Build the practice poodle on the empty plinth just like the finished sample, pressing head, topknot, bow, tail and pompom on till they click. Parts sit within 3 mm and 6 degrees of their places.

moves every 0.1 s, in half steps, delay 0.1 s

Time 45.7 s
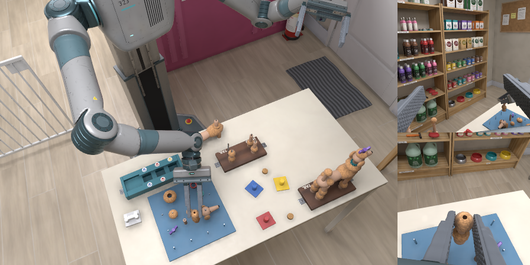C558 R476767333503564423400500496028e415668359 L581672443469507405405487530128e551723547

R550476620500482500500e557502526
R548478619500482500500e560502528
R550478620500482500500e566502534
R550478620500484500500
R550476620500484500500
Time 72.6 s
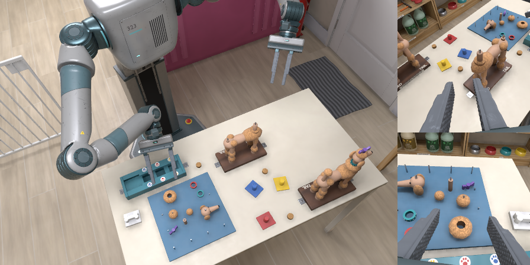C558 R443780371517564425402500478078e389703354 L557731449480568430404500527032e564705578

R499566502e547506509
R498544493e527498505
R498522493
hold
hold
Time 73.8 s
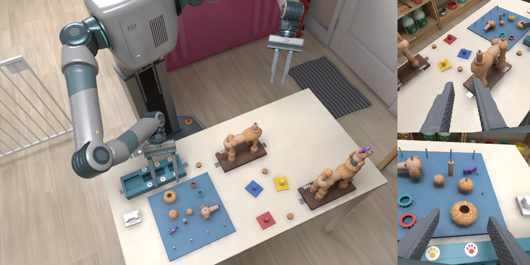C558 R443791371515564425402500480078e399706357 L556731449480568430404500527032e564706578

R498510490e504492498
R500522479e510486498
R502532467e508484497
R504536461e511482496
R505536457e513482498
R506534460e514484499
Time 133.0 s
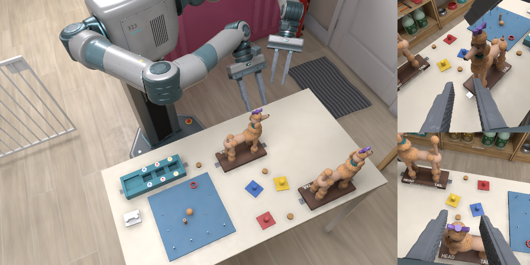C558 R533722415526578443409500458052e460659391 L556731449480568430404500527032e564705578

R420544431498484496500
R415558427495484496495e413524414
R413560427495482496500e408526420
R413560427495484496500e402530423
R413560427495484496500e397532429
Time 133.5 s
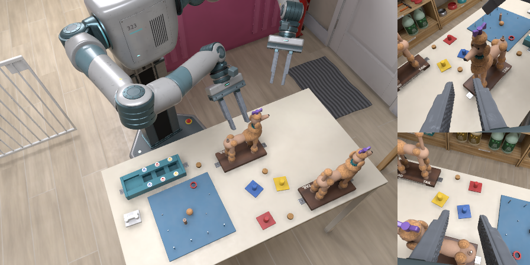C558 R516732400535576446415501447047e443661374 L556731448480568430404500527032e564705578

R414560428495484496495
R414560428495482496500
R415560427495482496500e381534445
R414560425494484498500
R413560427494484498495
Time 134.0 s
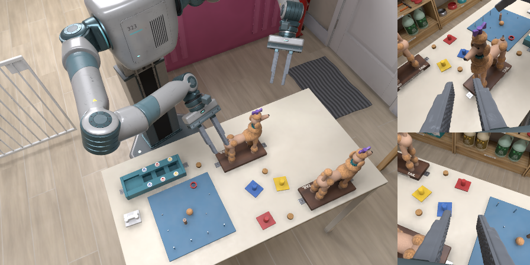C558 R500744385544573448422502437042e418669359 L556731448480568430404500527032e564705578

R413560427495484496500e360540463
R413560427495482496500e356534471
R413558427495482496500e353532481 Le501508493
R417556431495484496495e348544490
R431546445497488497500e364554498
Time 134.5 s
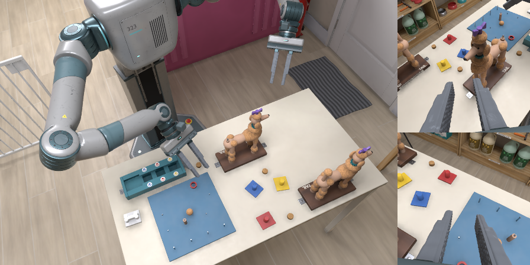C558 R481759367553570452432501427032e388676351 L556731448480568430404500527032e564705578

R451536462498490496500e379584511
R464526471497492497500e383610523
R467524471497494497500e382626535
R464522469497494497500e393618544
R458524463497494497497e394604551
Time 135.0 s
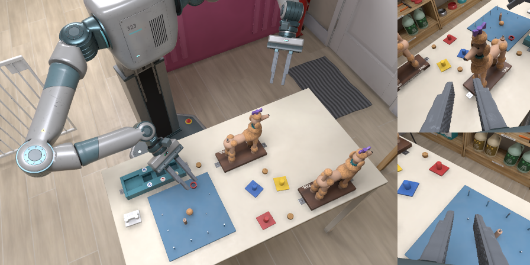C558 R471766359557568455437501422032e361695354 L556731448480568430404500527032e564705578

R450530460497492497500e395588557
R444534454495490496500e398564557
R437542445495488496500e398538554
R427550437494486495497e401514550
R437564438495486496500e424518545
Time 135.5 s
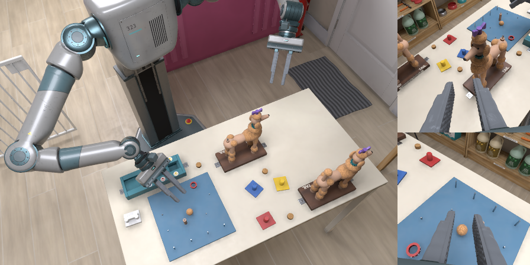C558 R460774349561567458443501418026e338712365 L556731448480568430404500527032e564705578

R461576447495490496500e457540540
R488572465e488554532
R501558480498498499500e504552522
R507534492e509536514
hold
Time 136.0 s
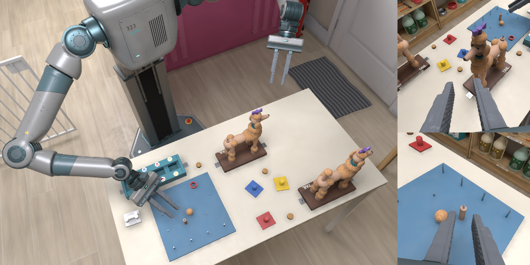C558 R454788340565565460448500415026e329720373 L556731448481568430404500527032e564705578

hold
hold
hold
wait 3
R502498501
hold
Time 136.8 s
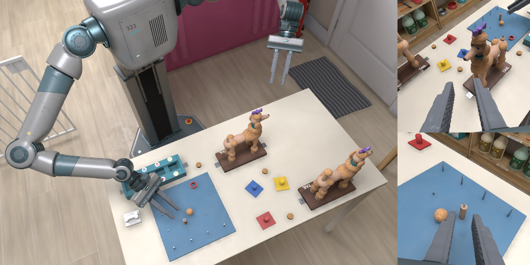C558 R455790340565565460448500415026e329722374 L556731448480568430404500527032e564705578

hold
R500498500
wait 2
R500500500
R508508497e510516504
R516520490e516532509
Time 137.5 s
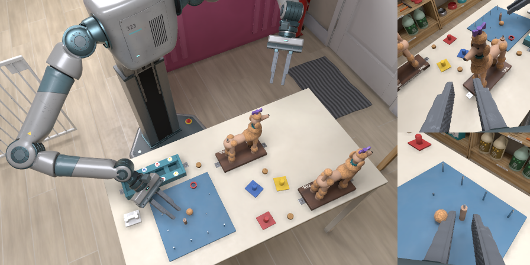C558 R455790339565565460448500415026e330722374 L556731448480568430404500527032e564705578

R526530485e526546512
R530536481e534552513
R534538479e539546510
R533534481
R526526483
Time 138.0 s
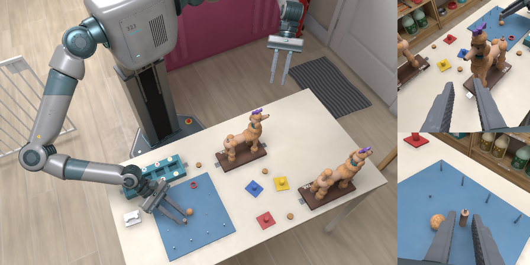C558 R461796336565565460448500415026e336731376 L556731448480568430404500527032e564706578

R518518489
R510508495
R503504497
hold
hold
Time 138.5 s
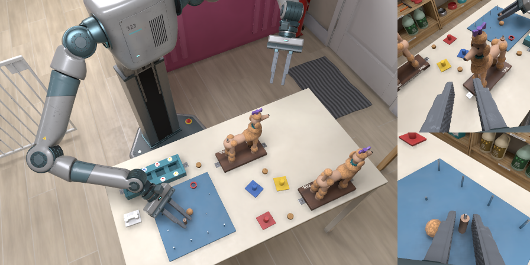C558 R465800334565565460448500415026e340734376 L556731448480568430404500527032e564705578

hold
R499498502500500500473
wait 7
R496498502
hold
hold
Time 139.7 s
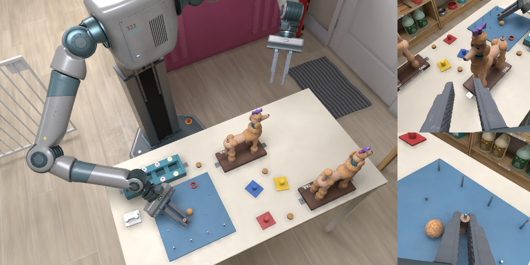C558 R465800334565565460448500415012e340734376 L556731448480568430404500527032e564705578

R497498500
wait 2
R497478500
R499454502
R499424502
R499408502e488454474
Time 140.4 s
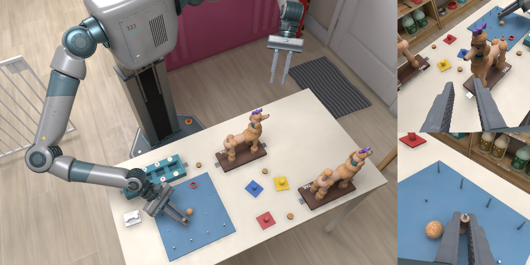C558 R465797334565564460448500415012e340733375 L556731448480568430404500527032e564705578

R502396504500498500500e490448472
R505396512e494450473
R516398530500494500500e503460476
R527404548500492500500e514470478
R543418569501490498500e528486480
